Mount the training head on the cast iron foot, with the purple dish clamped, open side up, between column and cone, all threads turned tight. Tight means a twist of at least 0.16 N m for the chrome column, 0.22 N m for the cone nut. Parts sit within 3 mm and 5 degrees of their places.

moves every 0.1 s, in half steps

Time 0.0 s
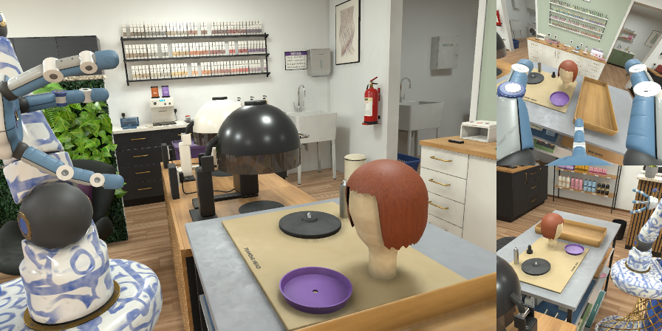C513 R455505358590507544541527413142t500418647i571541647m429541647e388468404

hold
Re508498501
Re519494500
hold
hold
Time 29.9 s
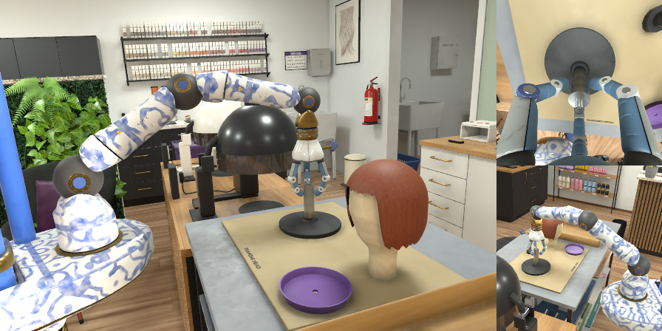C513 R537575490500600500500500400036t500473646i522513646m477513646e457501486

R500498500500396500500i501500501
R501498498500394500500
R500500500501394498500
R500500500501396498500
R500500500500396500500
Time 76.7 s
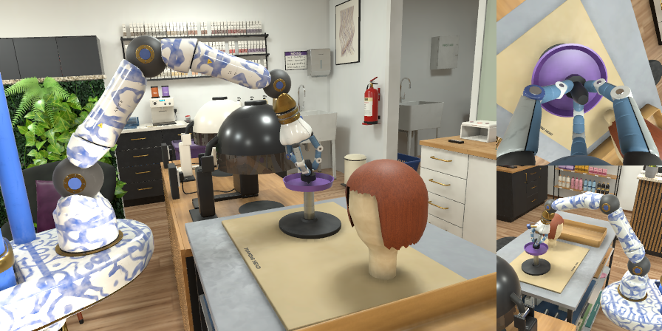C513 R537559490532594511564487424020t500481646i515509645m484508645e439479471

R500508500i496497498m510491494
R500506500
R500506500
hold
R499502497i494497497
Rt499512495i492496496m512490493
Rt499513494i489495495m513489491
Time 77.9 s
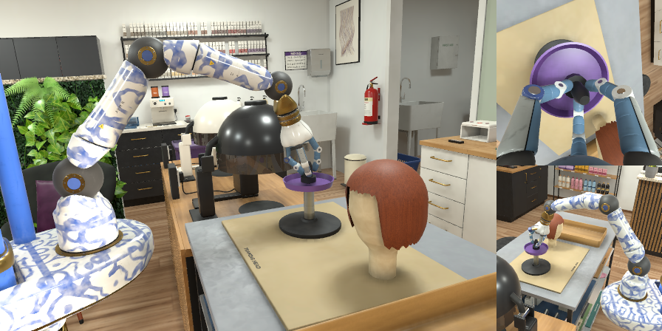C513 R537561490530595511582480446023t500480645i517510646m483508645e441480470

R501504496473420498500t500497500i502501500
R501504496472412497500t500492501i506503500m495504501
R501504496472408497500t500484501i511506500m489507501
R503504499473408498500t500478502i513507501m487508502
R503504499475408498500m490506501e518512478
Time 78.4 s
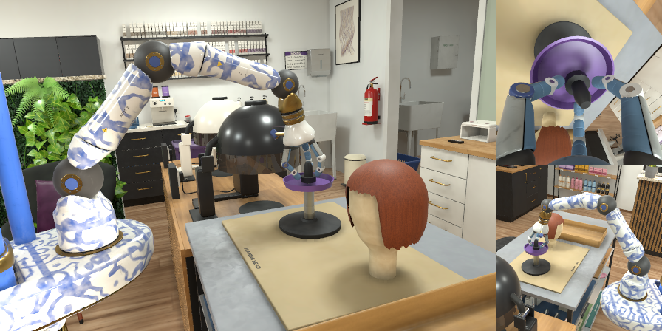C513 R537562490523597509592475530052t500463646i528516646m472515646e445483467

R500498500475408498500t500495501
R501498498478410497500t500502500i502502500m498502500
R500500500479410500500t500504500i501501500m499501500
R500500500481408500500
R502500501481406500500
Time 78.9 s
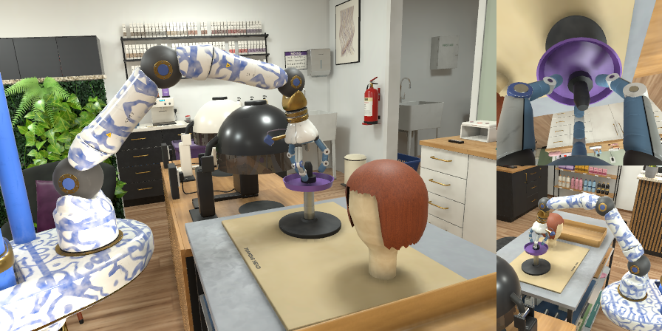C513 R537562490517598506534488593057t500463647i532518647m468518646e450486463

R500500500483408501500
R500500500483410501500
R500500500485408501500
R500500500487408502500
R500502500489408503500
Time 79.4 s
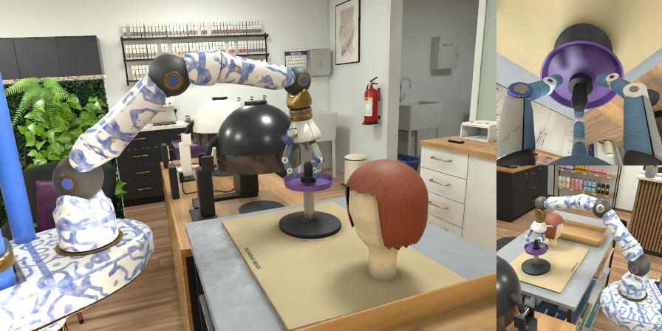C513 R537562490510599504449502586057t500463647i532518647m468518646e454491460

R502502501489406503500
R503502499491408503500
R501504498491406503500
R500504500493406502500
R499506502494408504500
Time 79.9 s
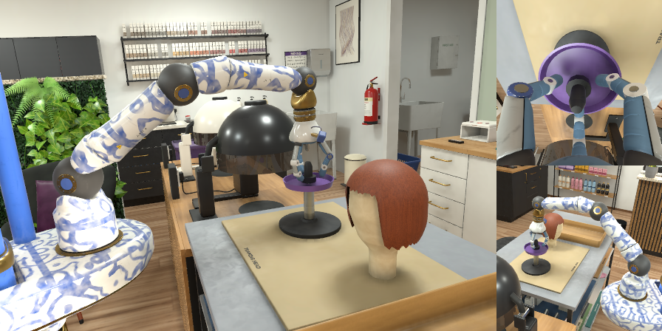C513 R537563490504600501401503514057t500463647i532518647m468518646e459497459

R500506500496416505500
R502510501497428503500
R500514500497452501500
R500514500499476502500
R500510500
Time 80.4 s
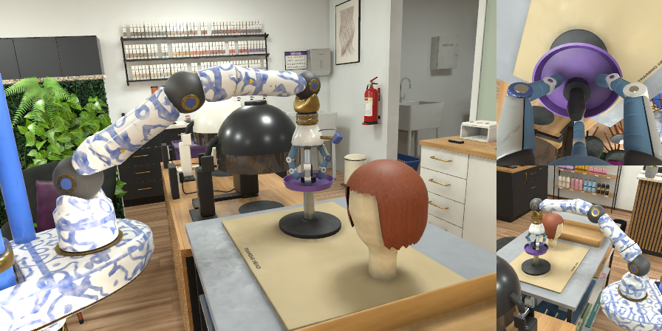C513 R537566490500600500406500467057t500463647i532518647m468518646e462501459

R500504500
hold
hold
R499500502t500503500i497499500m502499500
R501500504t500505500i496497500m504498500
Rt500505500i496497500
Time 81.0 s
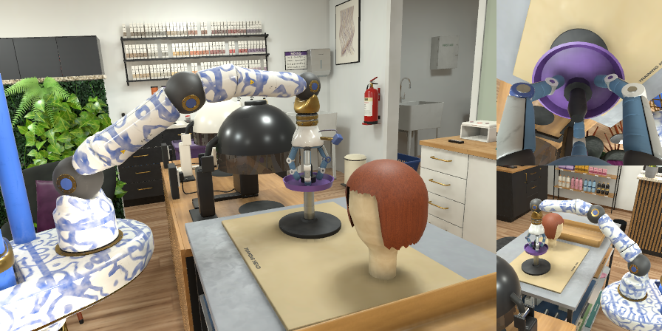C513 R537566490500600500405500467051t500467647i529517647m471517646e463502459

Rt500505500i496497500m504498500
Rt500505500i496498500m504498500
Rt500505500i495498500m504498500
Rt500505500i495498500m504498500
Rt500499500i496498500m504498500
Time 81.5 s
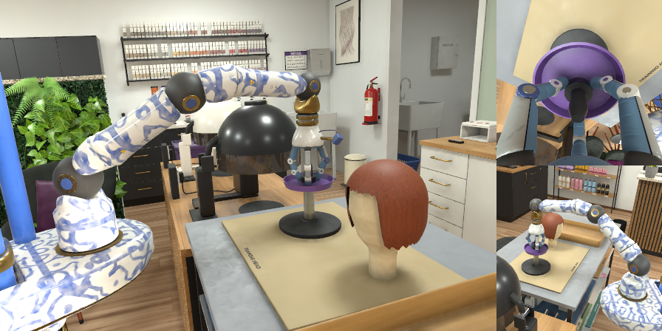C513 R537566490500600500405500467040t500471647i523513647m476514647e463502459

Ri498499500m501499500
Rt500506498i494496498m505497498
Rt500512496i488493494m512493495
R500500500500506500500t500516494i483490491m517491492
R499500502500544500500t500514495i484491492
R499500502500586500500
R497500501499606502500m515490493e498496508
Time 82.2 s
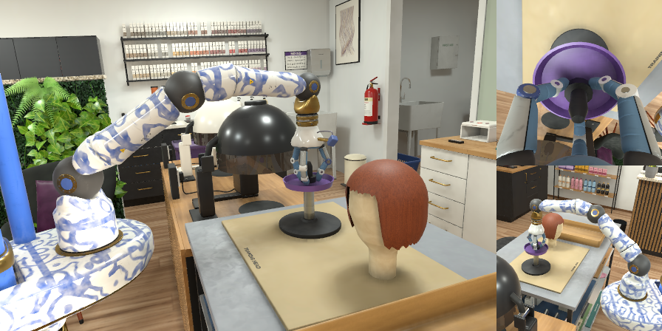C513 R537566490500600500400500500036t500474646i522512646m478514646e462501460

R500500500499608502500i483492492
R500500500499608502500
R500500500499608502500
R500500500500606500500
R500500500500608500500
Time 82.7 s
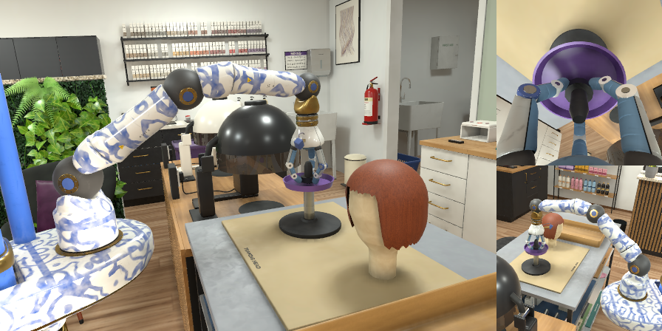C513 R537566490500600500449500586036t500474646i522513646m477514646e461499463

R500500500501608503500
R502500501501608503500
R500500500499606502500
R500500500499608502500i483493492m515489493
R501500498499608502500
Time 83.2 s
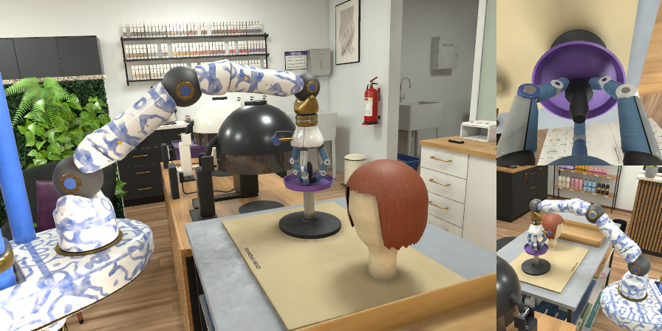C513 R537566491500600500547500588036t500474646i522513646m477514646e459498468

R501500498499608502500
R501500498500608500500
R501500498500606500500
R501500498499606502500
R501500498501608503500i482493492
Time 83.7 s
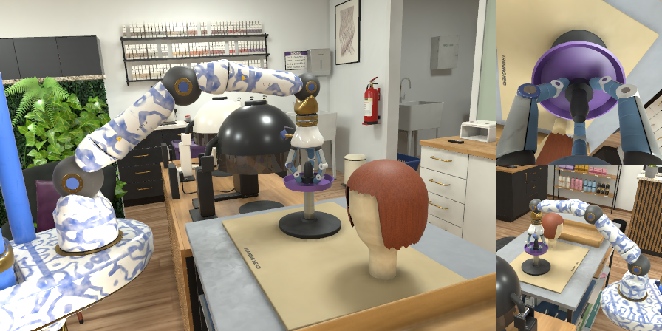C513 R537566491500600500600500505036t500474646i522513646m478514646e459498472

R499500497500608500500
R499500497500608500500
R499500497499606502500
R499500497499606502500
R499502497500608500500e498500508
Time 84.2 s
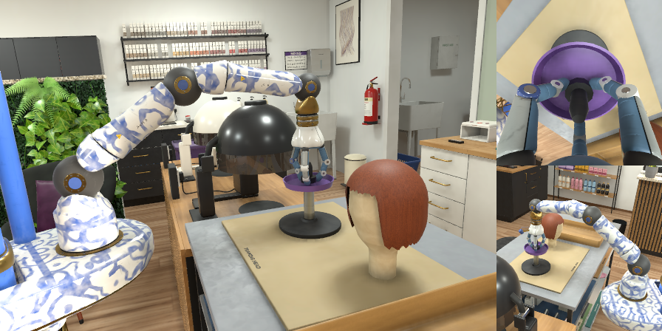C513 R538566491500600500556500417036t500474646i522513646m477514646e458498477

R497502497500608500500
R497502497501610503500
R498502499499608502500i481494492
R498502499499606502500
R496502499499606502500
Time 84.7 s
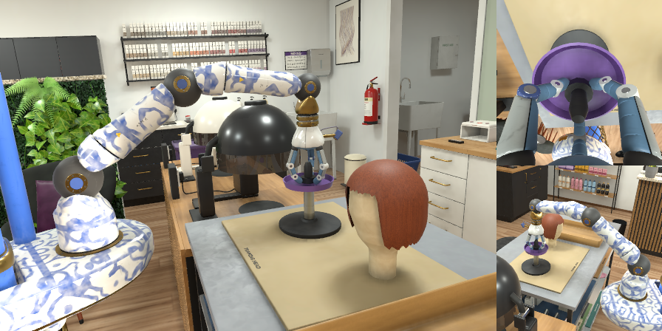C513 R538566490500600500458500409036t500474646i522513646m477514646e457499480

R498502499499608502500
R497502501499604502500
R497502501500580500500
R497502501500552500500
R497502501499542502500
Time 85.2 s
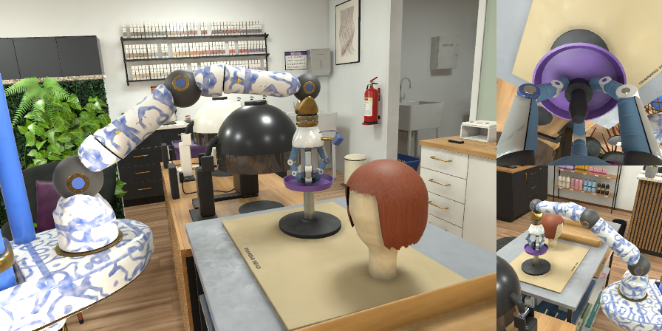C513 R538566490500600500405500468036t500474646i521513646m477514646e456499483

R497504501499540502500e498512525
R498506499499540502500e499530556
R499504502500528500500e499532556
R499502504i483495493m516492493
hold
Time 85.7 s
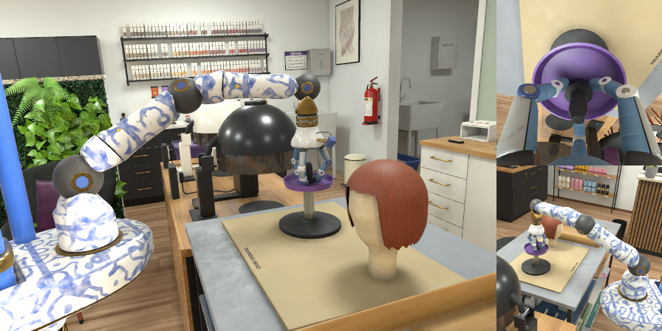C513 R537566490500600500400500497036t500474646i521513646m477514646e456504492

hold
Rt500508497i489496496m510494496
Rt500502499i497499499m503498499
R499502502499496502500t500499500i501500500m499500500
R499502502499492502500t500499500i501501500m499501500
R499504502500482500500t500498500i501501500m498501500
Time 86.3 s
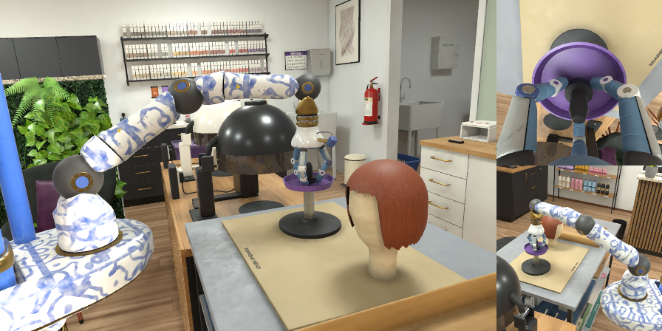C513 R537566490500600500400500493040t500472646i523514646m475514646e456505492

R499502502500468500500t500498500i501501500m498501500
R500500500500438500500t500494500i506504500m495503500
R500500500501410498500t500494500i507504500
R500498500501396498500t500496500i506503500
R500498500501394498500i505501500
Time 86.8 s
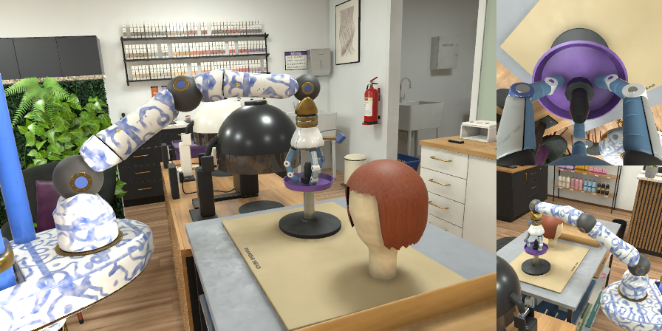C513 R537567491500600500432500427054t500465647i530518646m470517646e456503490

R501500498501396498500i501500500
R498500499500396500500i500499500
R498500499500394500500
R500498500501394498500
R500498500501394498500
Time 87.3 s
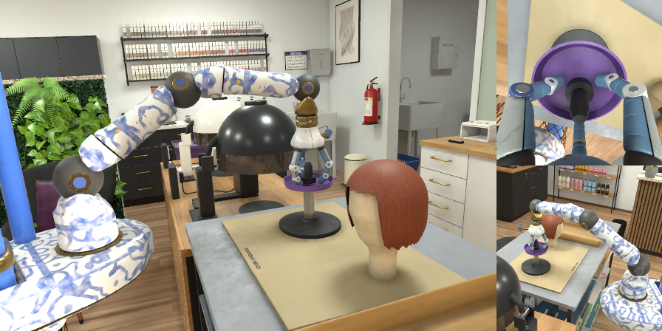C513 R537566491501600500525500403054t500465647i531518646m470517646e456500486

R500500500500396500500
R500500500500394500500
R500500500500394500500
R500498500501394498500
R500498500501396498500e501496492
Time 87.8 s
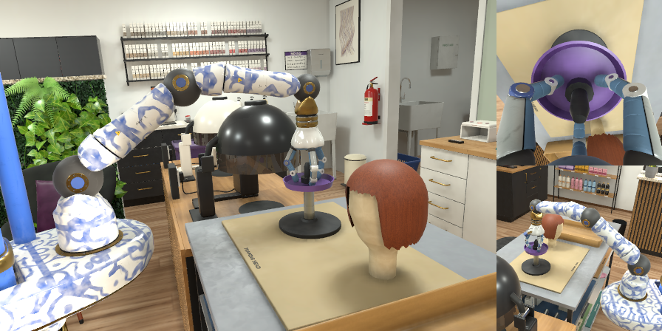C513 R537567491501600500595499469054t500465647i531517646m470517646e457499482

R500498500500396500500
R500500500500396500500
R501500498500394500500
R500500500501394498500
R500500500501396498500
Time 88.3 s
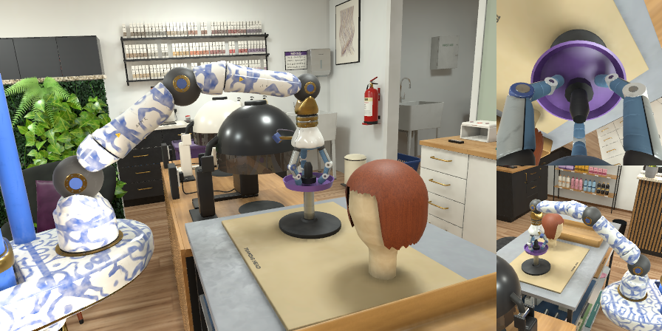C513 R537567491500600500577500564054t500465647i531517646m470517646e457498478

R499498497500396500500
R498498499500396500500
R500500500501396498500
R500500500501394498500
R500500500500394500500
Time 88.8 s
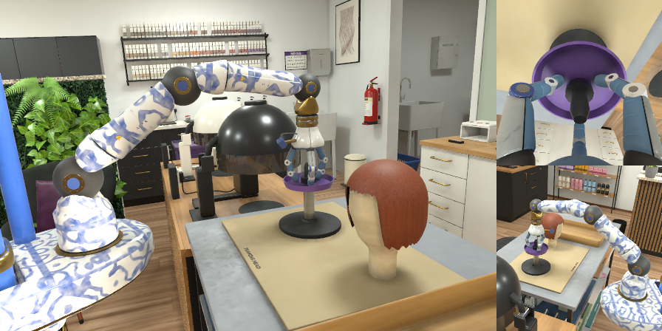C513 R537567490500600500487500599054t500465647i531517646m470517646e458498474

R500500500500394500500
R499498502501396498500
R500498500501394498500
R500500500501396498500
R500500500501396498500
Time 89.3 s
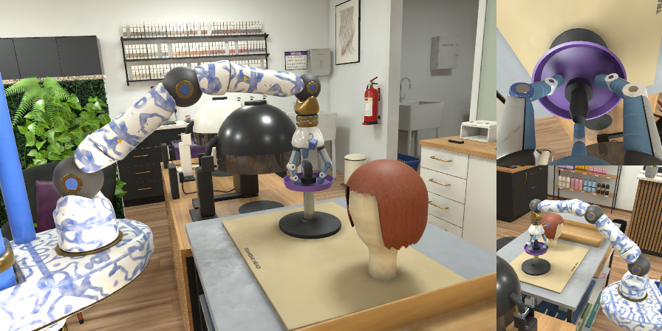C513 R537567491500600500410500543054t500465647i531517646m470517646e459498470

R500500500501400498500
R500500500501422498500
R501500498500444500500
R500498500500456500500
R497502501500458500500e510508470
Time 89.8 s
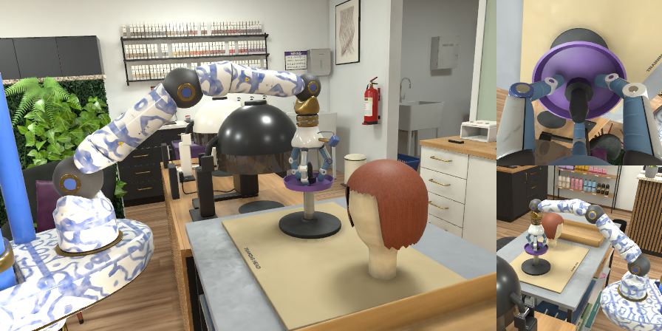C513 R537567491500600500402500481054t500465647i531517646m470517646e460499467

R498500499500462500500e519522441
R501496496501478498500e515520454
hold
hold
hold
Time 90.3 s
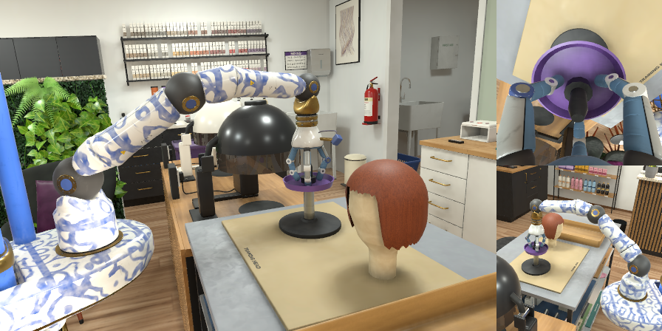C513 R537567491500600500406500467054t500465647i531517646m470517646e463502459

Rt500503500i498499500m502499500
Rt500505500i496498500m504498500
Rt500505500
Rt500505500i496498500m503498500
Rt500505500i496498500m503498500
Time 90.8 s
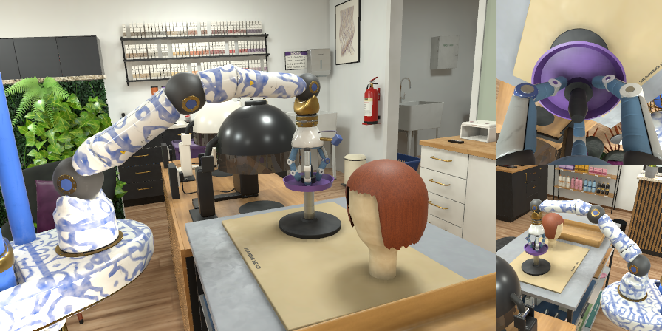C513 R537567491500600500405500467044t500471647i526515646m474515646e463502459

Rt500499500i496498500m503498500
Rt500499500i496498501m503498501
Ri496498500m499500500
Ri496498500
Rt500503499i497498499m504498499
Rt500508497i491495496m511494496
Rt500513495i485491492m517491493
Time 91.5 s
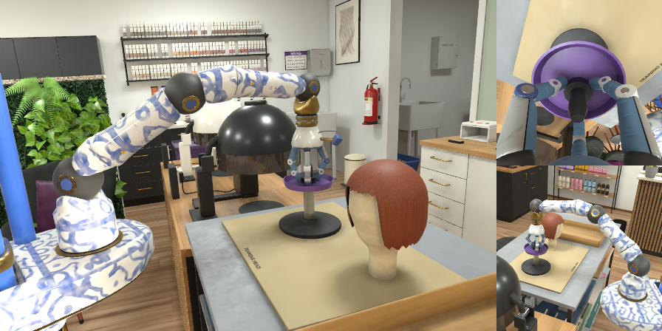C513 R537567491500600500405500467038t500472646i522513647m476513646e463502459

R500498500500506500500t500514495i483490491m517490492
R500498500500544500500t500513496m517491493
R500498500500586500500
R500498500499606502500t500512496
R501498498499610502500
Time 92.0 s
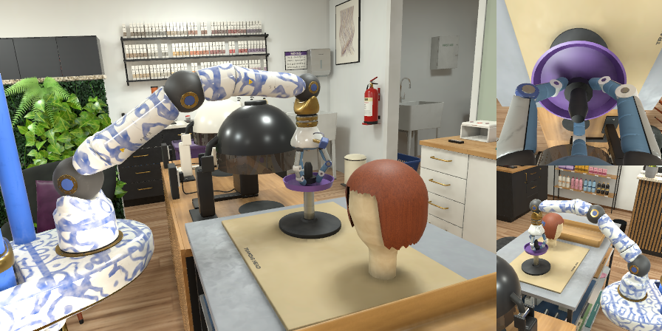C513 R537567491500600500405500531037t500473646i521512646m477513646e462501461

R501498498499608502500
R501498498499606502500
R501500498499606502500
R501500498500608500500
R501500498499608502500
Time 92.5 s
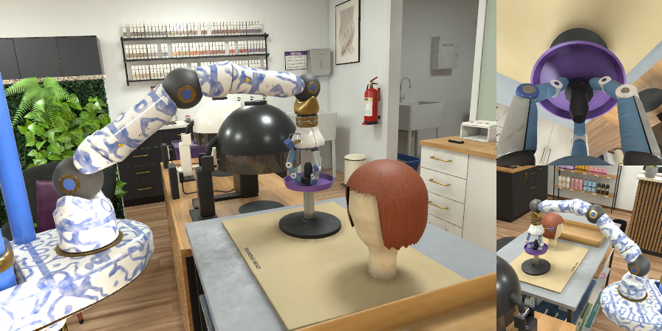C513 R537567491500600500477500597037t500473646i522513646m477514646e460499465

R499500497499608502500
R499500497499610502500
R499500497499610502500
R498500499499606502500
R498500499499608502500e498496508
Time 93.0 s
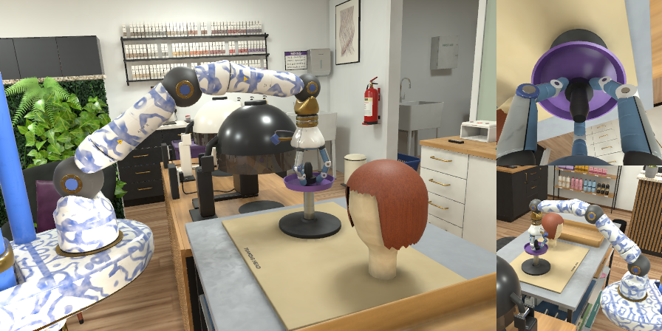C513 R537567491500600500571500570037t500473646i522513646m477514646e459498469

R498500499501608503500
R499500497502608501500
R498500499499608502500i483491493
R498500499499608502500
R498500499499608502500i482491492m515489493
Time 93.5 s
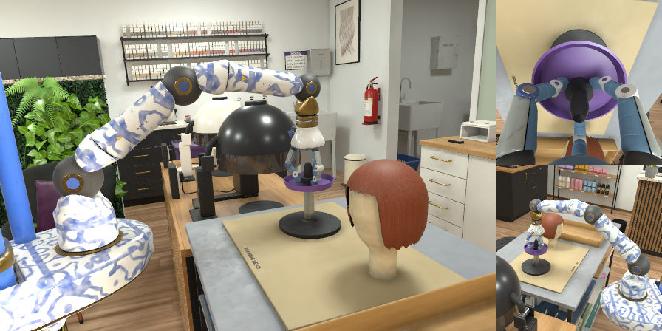C513 R537567490500600500597500475037t500473646i522513647m478514646e458498473

R498500499499608502500
R500500500500608500500
R498500499500606500500i481491491
R498500499502608501500
R499502502501606503500
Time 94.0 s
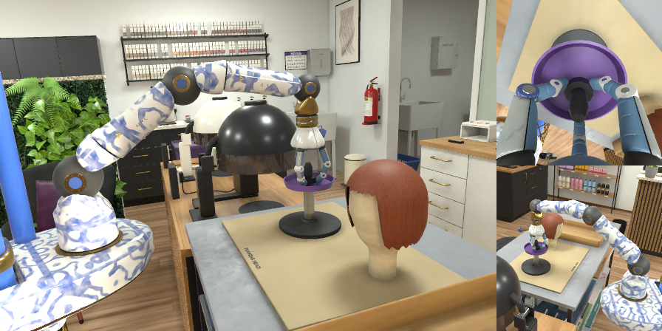C513 R537567490500600500528500404036t500473646i522513646m478514646e457498477

R499500502499608502500
R499500502499608502500i482492492
R500502500500608500500
R500502500500608500500
R500500500499608502500
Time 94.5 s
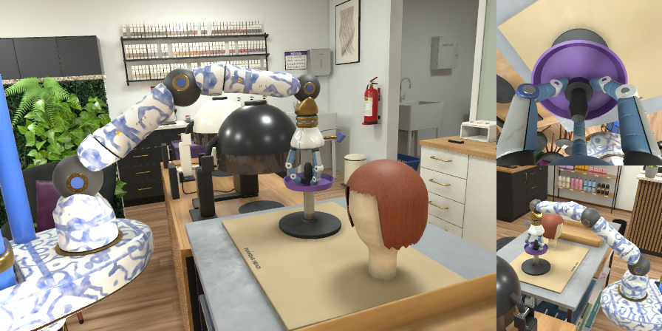C513 R537567490500600500433500426036t500473646i522513646m477513646e457499481

R500502500499604502500
R500502500500580500500
R500502500500554500500t501511496i482491492m517491493
R500502500499542502500
R500504500499540502500t501510496i484492493m515492493e500512519
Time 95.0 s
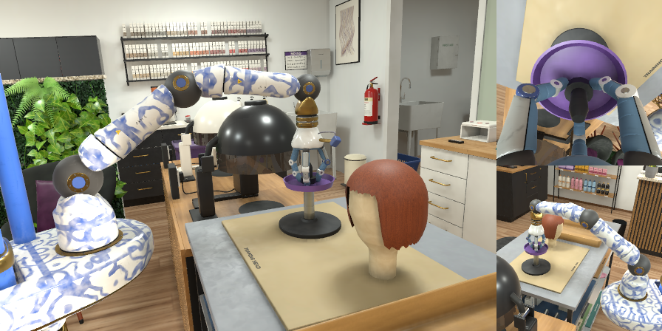C513 R537567490500600500402500480036t500473646i522513646m477514646e456500484

R499506497499538502500t501511496i483491492m517491492e498530550
R500502500498526499500t501511496e498532552
R502502501498510499500t501512496
R500502500500502500500t501512496i483492493m516491493
hold
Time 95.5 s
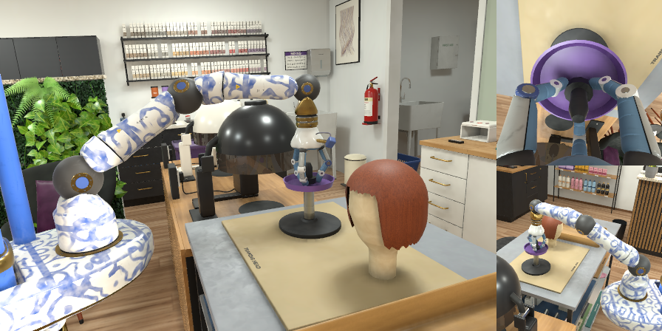C513 R537567491500600500400500497036t500473646i522512646m478514646e456504492

Rt501510497i484493494m515492494
Rt500505499i493497498m507496498
Rt500499500i499500500m499500500
R501502498500496500500i501500500
R501502498500494500500t500498500i501501500m499501500
R500502500500486500500t500498500i502501500m499501500
R500502500500474500500t500496500i504502500m497502500
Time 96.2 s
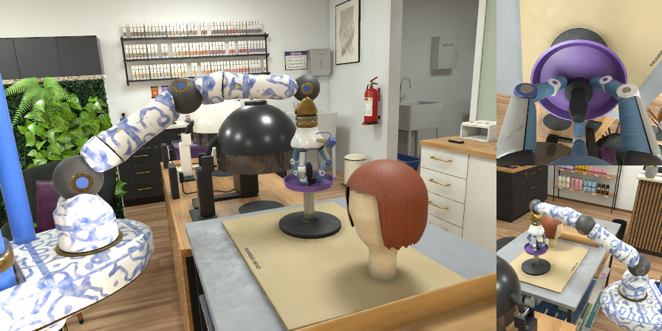C513 R537567491500600500400500492041t500470646i523514646m475514646e456504492

R501502498500446500500t500494500i508504500m494504500
R503500499500414500500i509504500m493504500
R503500499500398500500t500496500i509504500m494503500
R500500500501396498500t500499500i506503500m497501500
R498500499503396499500i505502500
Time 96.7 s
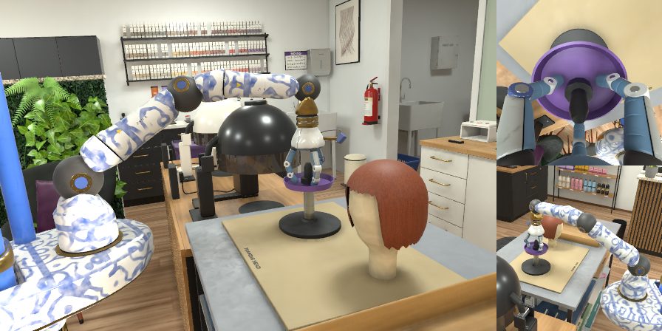C513 R537567490500600500434500425057t500464646i532519646m468518646e456502489

R500500500500394500500t500504499i496497499m505498499
R500500500500394500500t500509498i488493498m511494498
R500500500501396498500t500513496i482490495m516491495
R500498500501394498500t500497501i501501501m497501501e499492491
R500498500501394498500m493505502
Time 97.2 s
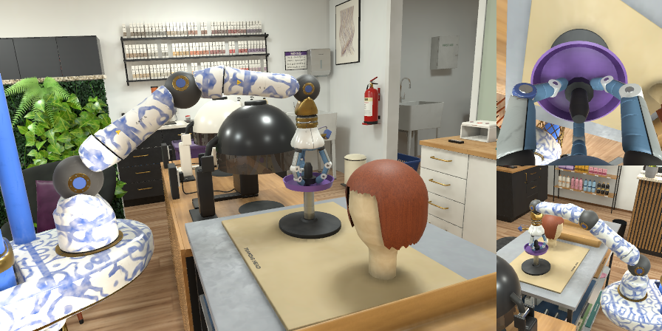C513 R537567490500600500528500404040t500472645i524514644m476513645e456500486

R500498500500394500500t500492502i508505502m492506502
R501498498500394500500t500497501i504502501m496503501
R500500500500396500500m499501500
R500500500501396498500i500499500
R500498500501394498500t500501500
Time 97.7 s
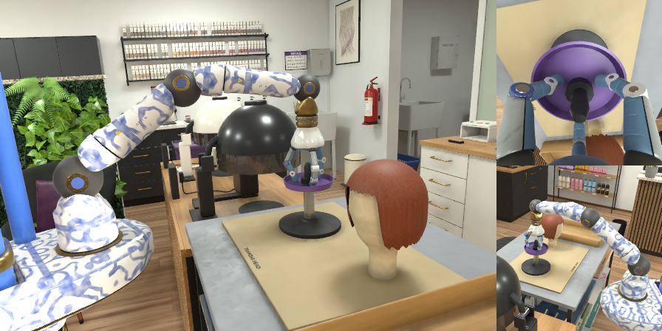C513 R537567491500600500596500473055t500464647i531518646m469518646e457499481

R500498500500396500500i499500500
R500500500500394500500
R500500500500396500500
R498498499500396500500
R500500500501396498500
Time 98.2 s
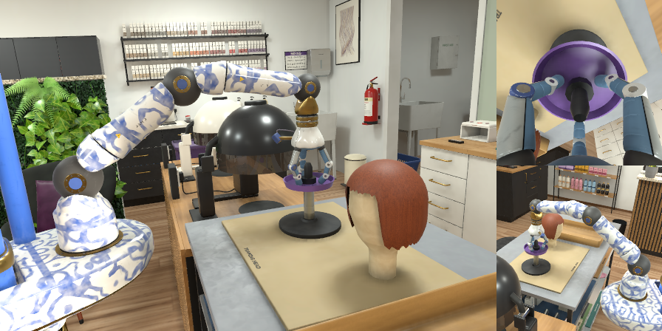C513 R537567490500600500574500567054t500465647i530518646m469518646e457498477

R500500500501396498500
R500498500500394500500
R500498500500394500500
R500500500501394498500
R498500499501396498500
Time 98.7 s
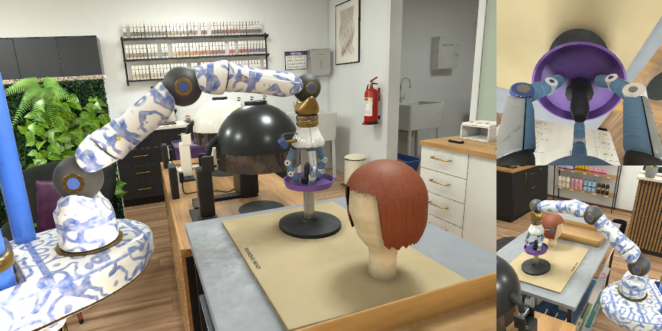C513 R537567491500600500483500599054t500465647i530518646m469518646e458498473

R498498499500396500500
R500498500500394500500
R502500501501396498500
R500500500501396498500
R499500497501396498500
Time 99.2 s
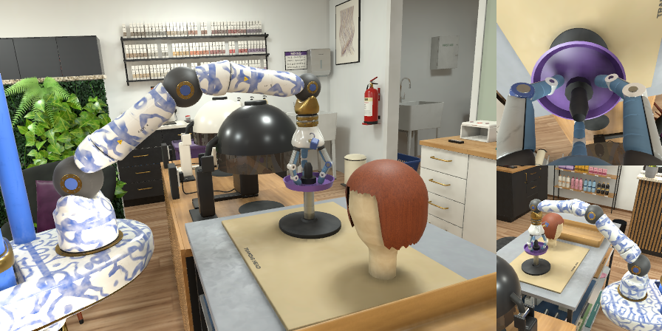C513 R537567490500600500408500539054t500465647i530518646m469518646e460498469

R500500500501414498500
R500498500501440498500
R500498500500454500500
R498500499500458500500e506506483
R498502499500458500500e518520451
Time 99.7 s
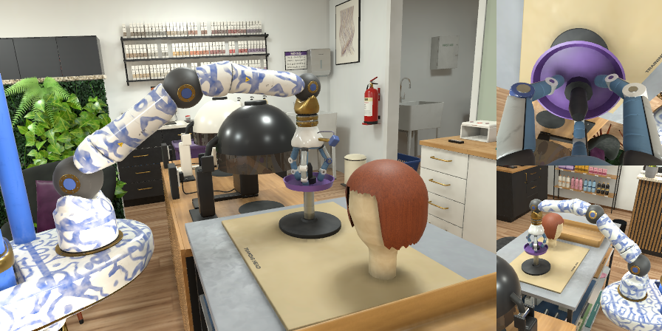C513 R537567491500600500402500479054t500465647i530518646m469518646e460499465

R501498498500472500500e519524449
R503496497501490498500
hold
hold
Rt500502500i500499500
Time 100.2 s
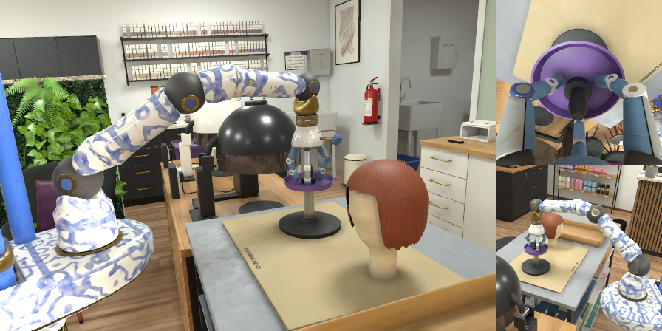C513 R537567490500600500406500467054t500465647i530518646m469518646e463502459

Rt500506500i496497500m504498500
hold
Rt500506500i496498500m504498500
Rt500506500i496498500m504498500
Rt500501499i496498500m504497500
